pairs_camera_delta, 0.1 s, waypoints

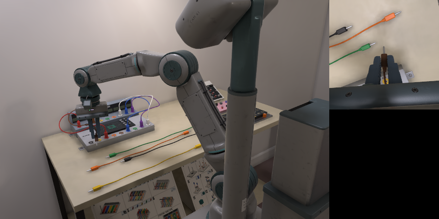R -260 95 1011, 6 95 32, -97 13 -21, 11. Base. Camera 570, -5 -92 -39

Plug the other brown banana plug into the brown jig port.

position x=+20 y=-18 z=+14 rotation rx=+8.1 ry=-4.6 rz=+0.8 grip=-11
